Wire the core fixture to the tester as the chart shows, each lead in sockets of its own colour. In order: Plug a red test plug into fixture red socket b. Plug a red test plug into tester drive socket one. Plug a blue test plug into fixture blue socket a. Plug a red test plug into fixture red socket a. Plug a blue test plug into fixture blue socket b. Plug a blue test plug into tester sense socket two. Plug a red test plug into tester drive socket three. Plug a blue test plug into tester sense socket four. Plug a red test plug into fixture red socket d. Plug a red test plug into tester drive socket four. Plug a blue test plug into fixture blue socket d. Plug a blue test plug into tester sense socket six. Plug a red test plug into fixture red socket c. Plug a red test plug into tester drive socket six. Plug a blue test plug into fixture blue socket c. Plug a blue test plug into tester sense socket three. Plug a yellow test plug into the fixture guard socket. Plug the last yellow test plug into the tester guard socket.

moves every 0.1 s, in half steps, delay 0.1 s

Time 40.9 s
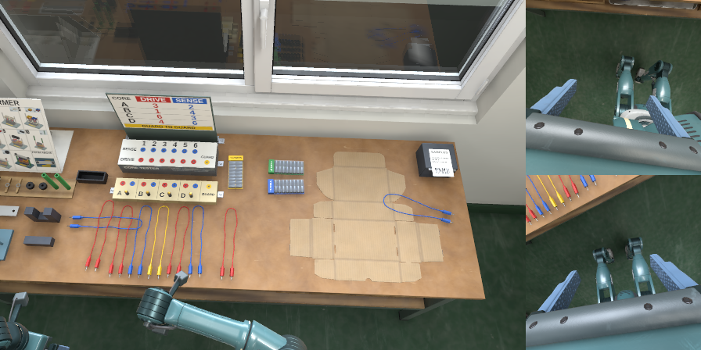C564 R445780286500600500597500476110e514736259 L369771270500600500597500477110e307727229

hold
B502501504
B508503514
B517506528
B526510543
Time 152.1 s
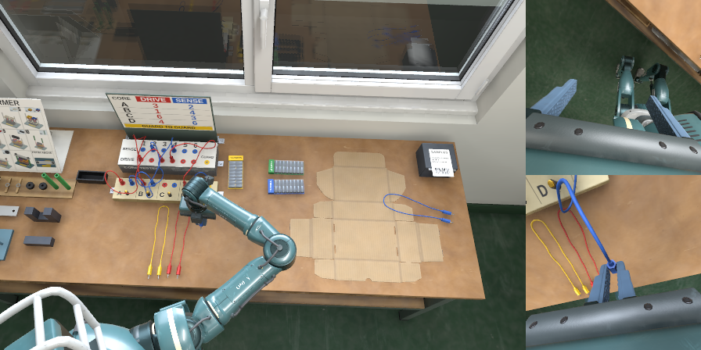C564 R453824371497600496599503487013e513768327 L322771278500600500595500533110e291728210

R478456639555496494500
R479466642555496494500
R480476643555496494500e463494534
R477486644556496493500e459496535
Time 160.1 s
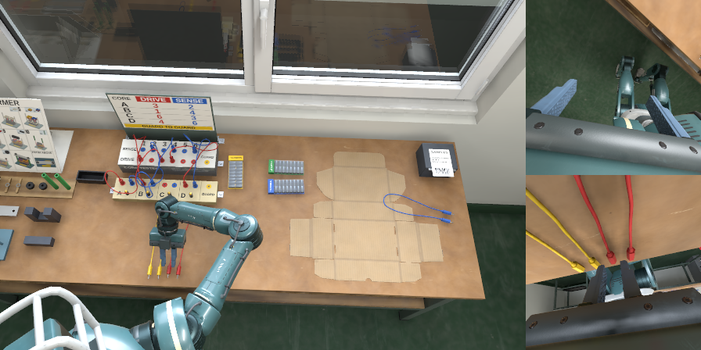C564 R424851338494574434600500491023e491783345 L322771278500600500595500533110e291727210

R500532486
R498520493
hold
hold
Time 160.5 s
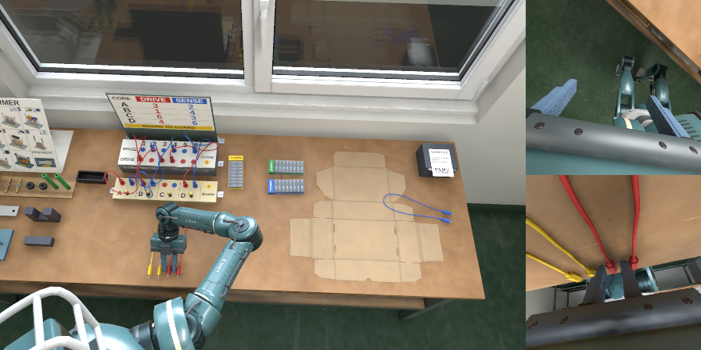C564 R424855336494574433600500491023e490785344 L322771277500600500595500533110e291727210

R500504500500502500477
hold
hold
hold
hold
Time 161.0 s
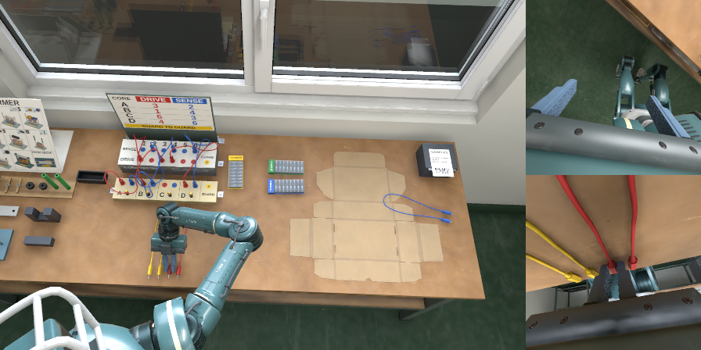C564 R424855336493574433599500490013e491785344 L322771277500600500595500533110e291727210

hold
R497494503508500500500
R499478510520500499500
R501458523532498498500
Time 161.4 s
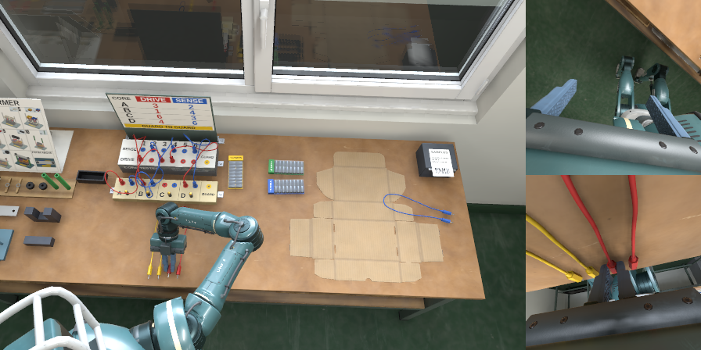C564 R424854337494577436599500490013e491785344 L322771278500600500595500533110e291727210

R501442537544498497500e521446492
R497438552551498496500
R493440568556498496500
R491448582559500496500
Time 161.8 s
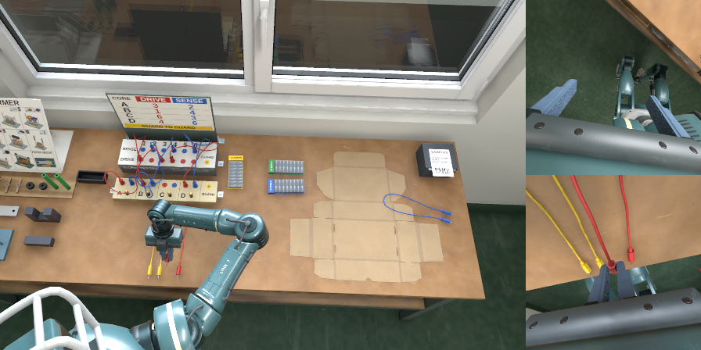C564 R424843345496593465600501491013e495775343 L322771277500600500595500533110e291727210

R488462591559500496500
R486474597559498496500
R484482601559498496500
R485486604559498496500e475484512
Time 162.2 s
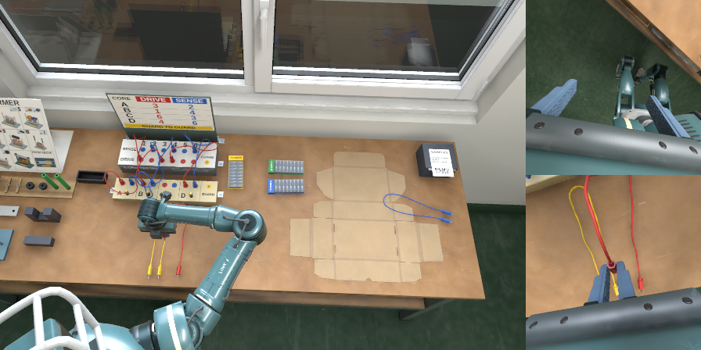C564 R421835368500599512600501493013e493768344 L322771278500600500595500533110e291727210

R485486604559498496500
R485484604562498495500
R483482602562498495500
R484484598556500496500
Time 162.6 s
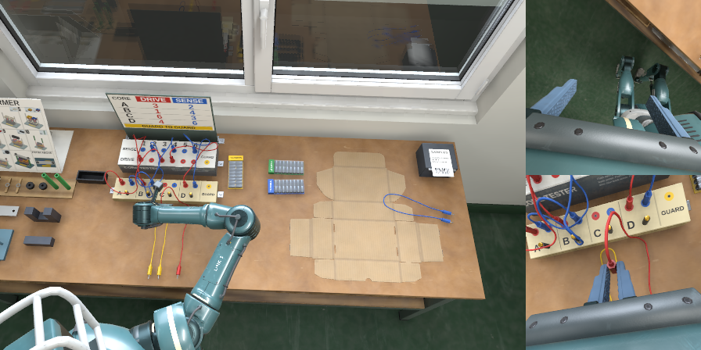C564 R418832387503587549600500494013e489767346 L322771277500600500595500533110e291727210

R486486591551500496500
R488502585538498498500
R491526579
R495548567506500500500
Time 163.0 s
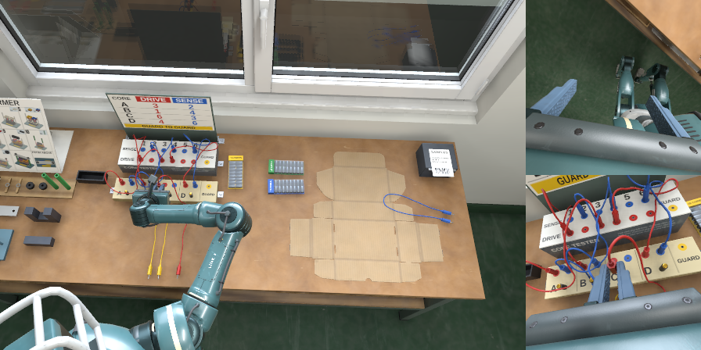C564 R415831408504567574600500495013e481770349 L322771277500600500595500533110e291727210

R499560551
R502550530
R503526511
R501508501
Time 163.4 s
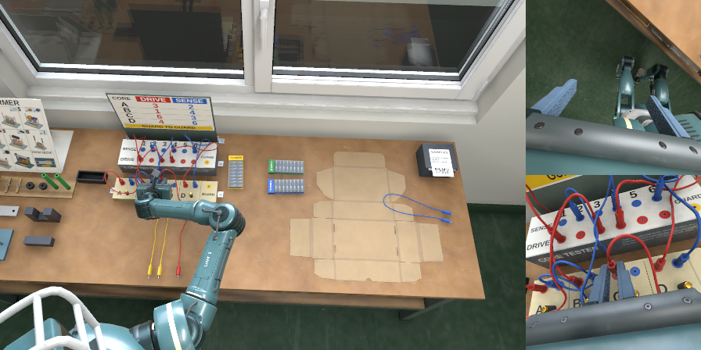C564 R414840415504566575600500495013e478775351 L322771278500600500595500533110e291727210

hold
hold
hold
hold
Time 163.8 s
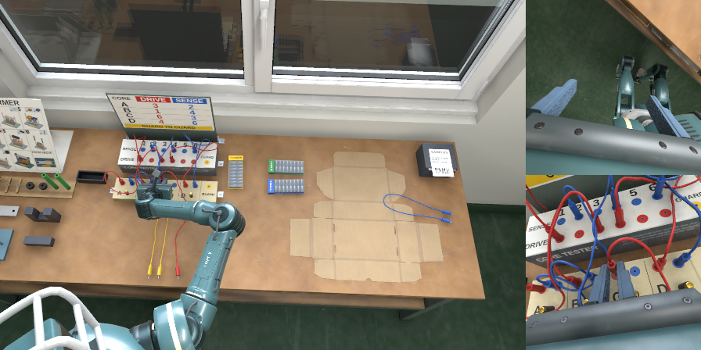C564 R415840415504567574600500495013e478775351 L322771278500600500595500533110e291727210

hold
hold
hold
hold
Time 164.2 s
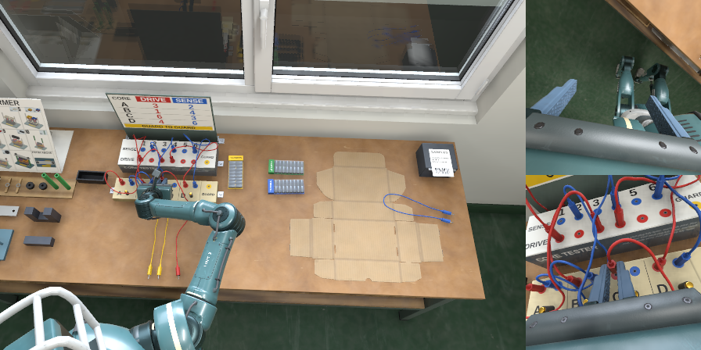C564 R415840415504567574600500495013e478775351 L322771278500600500595500533110e291727210

hold
R500502500
R499510499
R496520499e492500503
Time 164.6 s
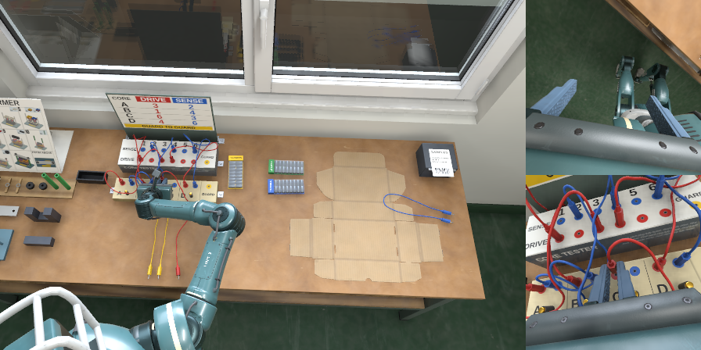C564 R414841415504567574600500495013e477775351 L322771277500600500595500533110e291727210

R497526500e489504503
R499528499e493512502
R503532497496500499500
R503538494492500500500
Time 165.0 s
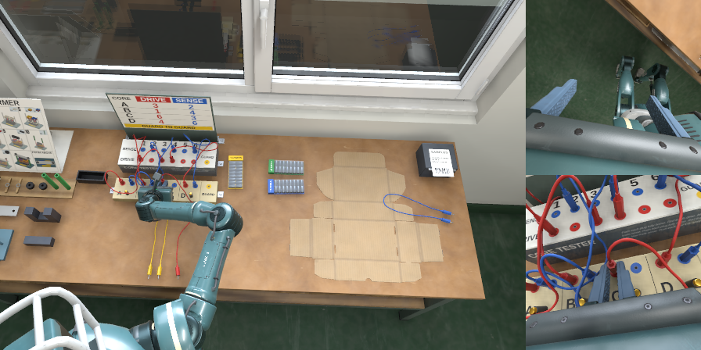C564 R414845415504566575600500495013e476776351 L322771277500600500595500533110e291727210

R504544493490500499500
R505552491487500499500
R505548491
R505540491
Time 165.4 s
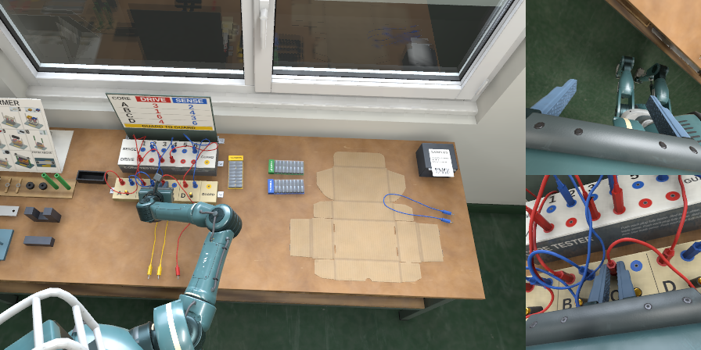C564 R414848415504567574600500494013e475778351 L322771277500600501595500533110e291727210

R503528494493500499500
R501512496496500499500
R500506497497500500500
R499502499
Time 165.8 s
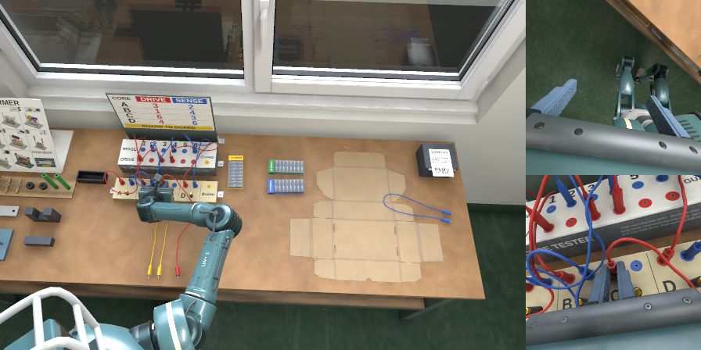C564 R414848415504567574600500494013e475778351 L322771277500600500595500533110e291727210

R499500499500500500500
hold
hold
R499500499500498500510
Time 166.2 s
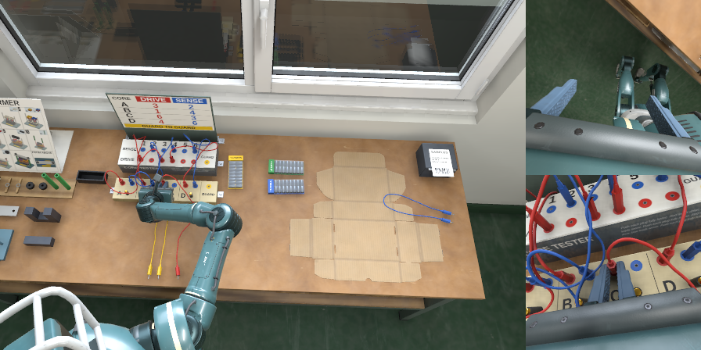C564 R414848415505567575600500494013e475778351 L322771278500600500595500533110e291727210

hold
hold
hold
R503496497
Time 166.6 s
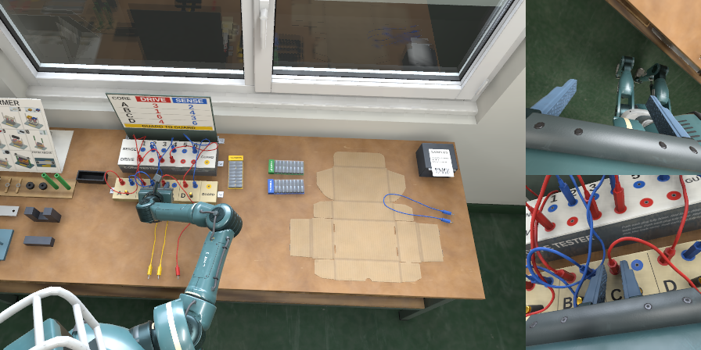C564 R414848415504567575600500495023e475778351 L322771277500600500595500533110e291727210

R499480477
R499460455497500500500
R497450439482500499500
R499452431463498498500
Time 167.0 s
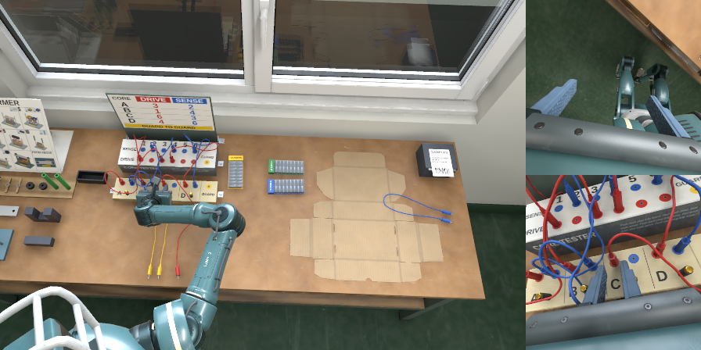C564 R414841407504570571600499495023e479774350 L322771277500600500595500533110e291727210

R506466421449494496500
R515480412440492496500
R520492406438492496500
R526500406438494496500
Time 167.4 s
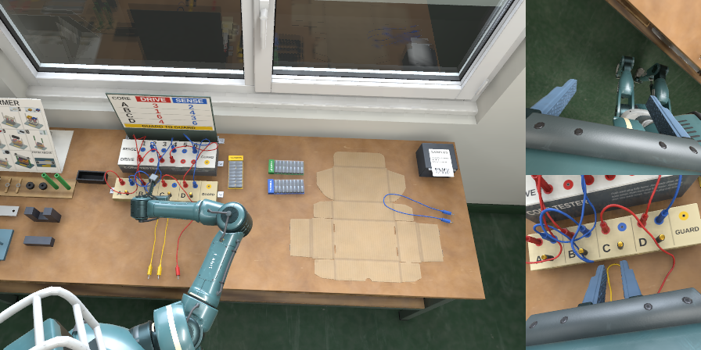C564 R416836391503590544600497500023e483768349 L322771277500600500595500533110e291727210

R528504406438494496500
R528504406438494496500
R530506404438494496500e515502492
R530506404438494496500
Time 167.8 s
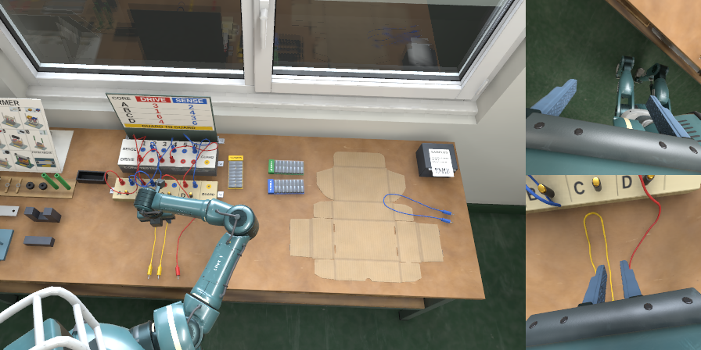C564 R421836371505600501600495506023e488768346 L322771278500600500595500533110e291727210

R530510407438494496500
R529516409438494496500
R523526417439494497500
R519532430445494497500
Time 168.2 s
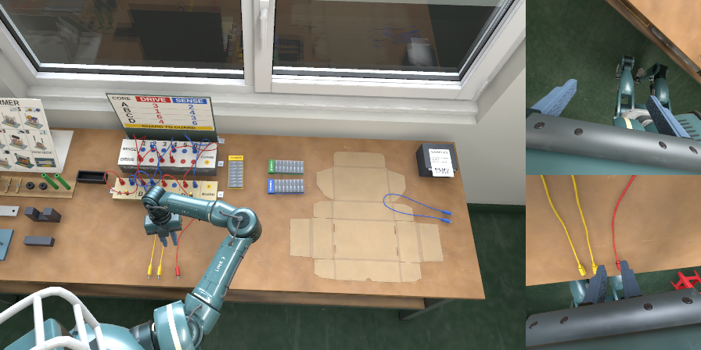C564 R427839352508591459599497513023e490771346 L322771277500600500595500533110e291727210

R513534449456496497500
R506530467467496497500
R502518486482498499500
R501508496
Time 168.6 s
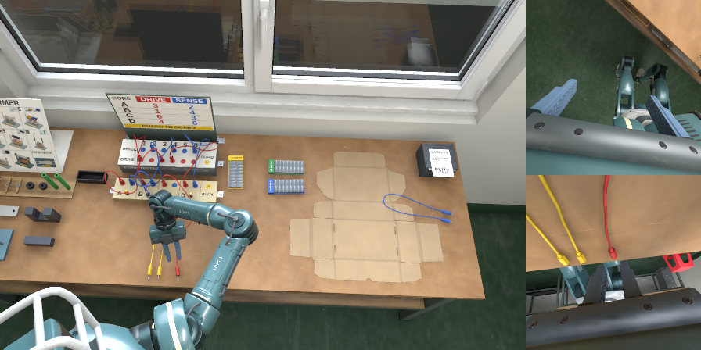C564 R430845342511575434599500517023e487779347 L322771278500600500595500533110e291727210

hold
R500500500
R500502497
R504512484
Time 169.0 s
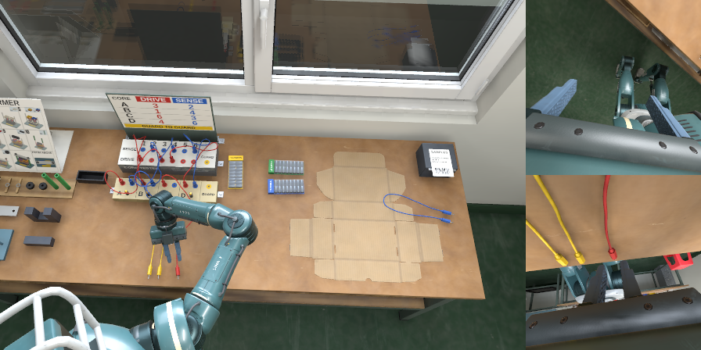C564 R430846342511574434599500516023e487780347 L322771278500600500595500533110e291727210

R508524471e506500497
R506530470e507504496
R504530476500498500500
R504532482
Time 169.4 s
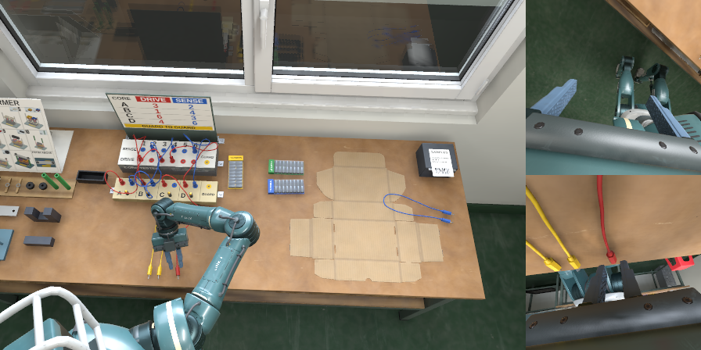C564 R431850337511574434599500516023e488780346 L322771277500600500595500533110e291727210

R502530486
R501520493
hold
hold
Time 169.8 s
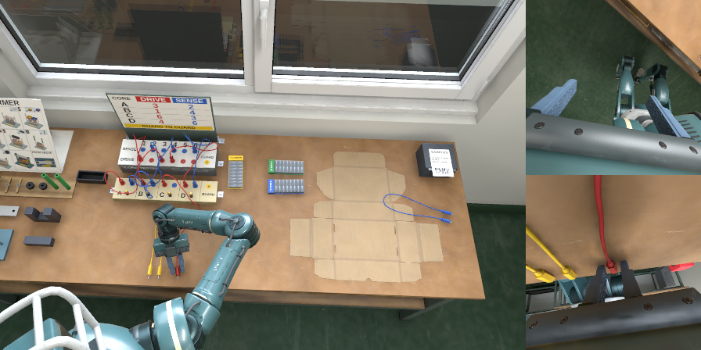C564 R431855335512574434599500517023e488783346 L322771277500600500595500533110e291727210

R500504500501500501477
hold
hold
hold
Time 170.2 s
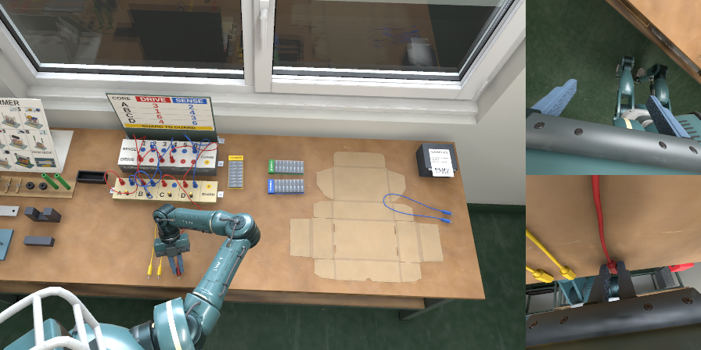C564 R432855335512574434598500517013e488783346 L322771277500600500595500533110e291727210

hold
hold
R496490504507502501500
R498464514520504502500
R501434534534504502500
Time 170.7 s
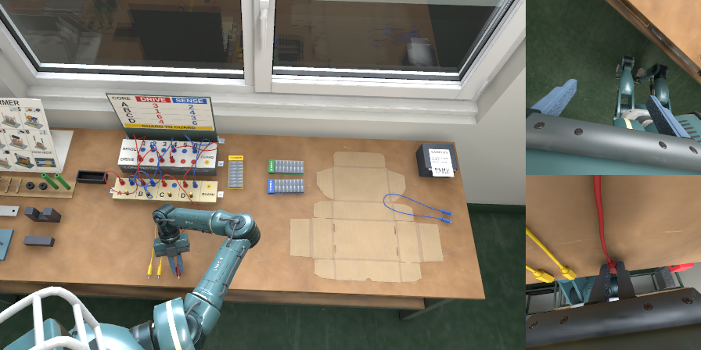C564 R431854335511577437599499517013e490781345 L322771278500600500595500533110e291727210

R503414555547504503500
R505408579554506501500
R510414600558508503500e529446478
R512424619560508504500e519456482
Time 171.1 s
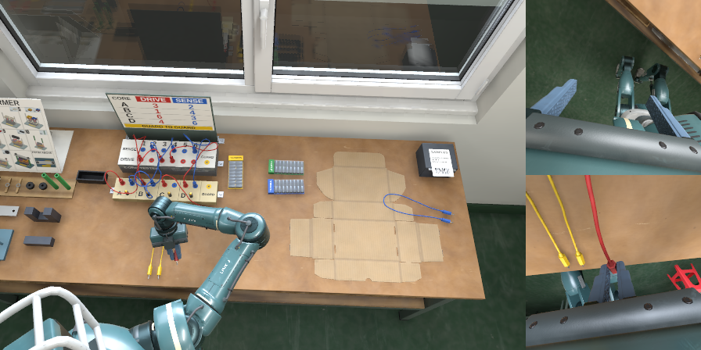C564 R432836349507594466599496512013e498769341 L322771277500600500595500533110e291727210

R513434628560506504500e514464485
R514440634561506503500
R515442635561506503500
R515444638561506503500
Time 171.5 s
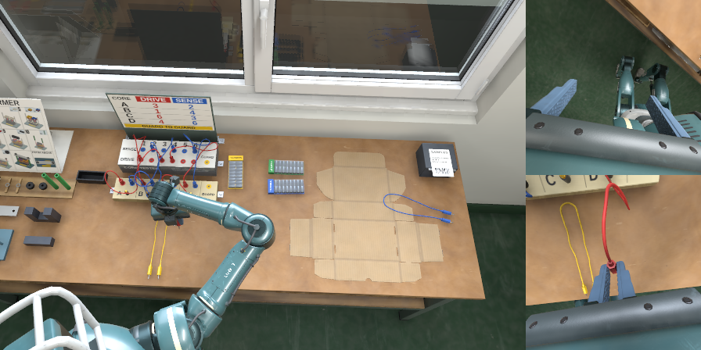C564 R435824372504600504600495506013e500764339 L322771278500600500595500533110e291727210

R515452641561506503500
R515464644562506504500
R517474645562506504500e496506504
R515490638557506504500e486508512
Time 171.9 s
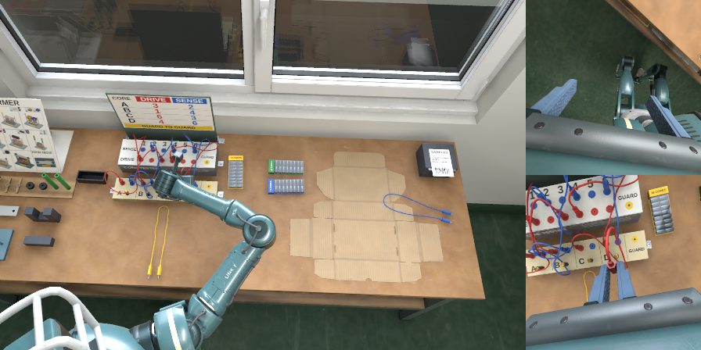C564 R439812405503586550600497498013e500763338 L322771277500600500595500533110e291727210

R513506623550506503500e482518516
R510534597534504502500
R506562563516500501500
R504580537
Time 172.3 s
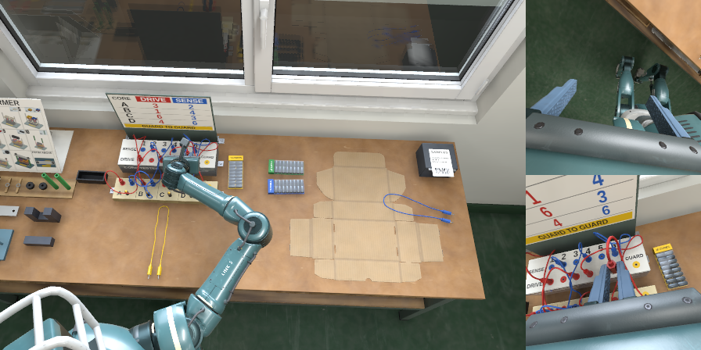C564 R441815429505567574600500494013e496768342 L322771278500600500595500533110e291727210

R501580520
R500560508
R499530501
hold
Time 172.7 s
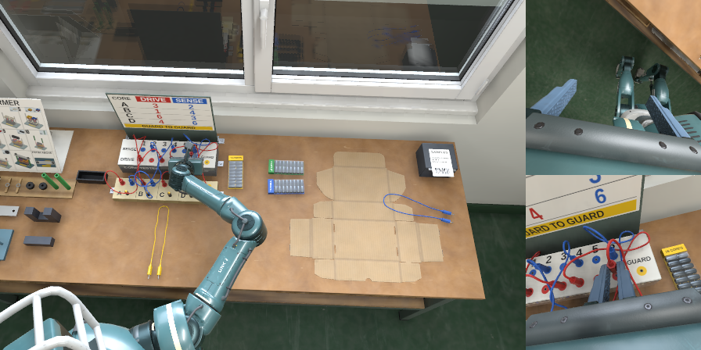C564 R442829433504567574600500494013e493773344 L322771278500600500595500533110e291727210

hold
hold
hold
hold
R499510501
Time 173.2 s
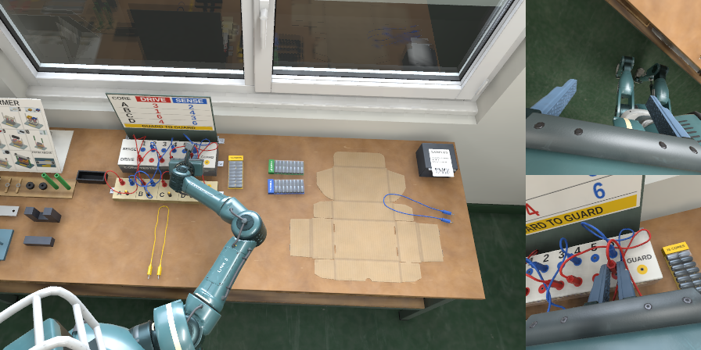C564 R442829433504567574600500495013e493773344 L322771278500600500595500533110e291727210

R499520501
R500528500
R500528500
R500518500
